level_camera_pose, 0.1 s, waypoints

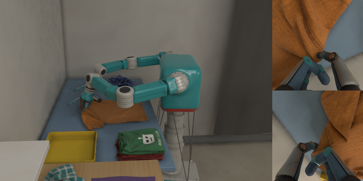R -324 702 1555, -45 88 -17, 51 10 -85, 0, tips 0 -5 121, -17 0 79, 0 8 123, -98 0 106. L -303 704 1358, -30 95 -4, 33 6 -94, 2, tips 0 6 122, -17 0 79, 0 -10 123, -98 0 106. Base. Camera 786, 2 38 92, 100 -4 0
R419676639455588483551510415000t500500500i500500500m500500500r500500500 L424676589470595496533506406002t500500500i500500500m500500500r500500500 B500500500

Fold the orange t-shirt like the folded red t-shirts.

R420675639454587483551510415000t500506496i500500501m500492496 L425675589470595496533506406000t500494496m500509496
